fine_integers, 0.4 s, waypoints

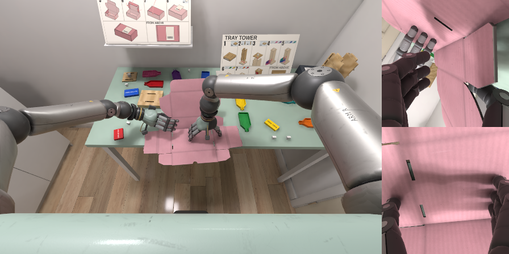R 539 -68 816, 0 1 -100, -5 100 1, 126, tips 0 -78 144, 23 75 146, 0 75 146, -23 75 146. L 588 93 859, 8 -87 -48, 85 31 -43, 48, tips 0 36 145, 23 -30 147, 0 -30 146, -23 -31 147. Base. Head 0 56. Camera 125 1 1504, 56 0 -83, 0 -100 0
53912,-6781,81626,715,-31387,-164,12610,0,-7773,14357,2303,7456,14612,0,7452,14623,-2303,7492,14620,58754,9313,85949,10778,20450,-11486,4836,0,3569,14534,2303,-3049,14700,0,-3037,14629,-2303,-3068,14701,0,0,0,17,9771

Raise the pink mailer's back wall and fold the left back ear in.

53746,-6891,80568,645,-31365,106,11955,0,-7256,14577,2303,7424,14674,0,7360,14675,-2303,7274,14805,55962,9361,85992,12126,18920,-10142,3037,0,2621,14337,2303,-3022,14700,0,-3044,14623,-2303,-3037,14696,2,-9,3,20,9771
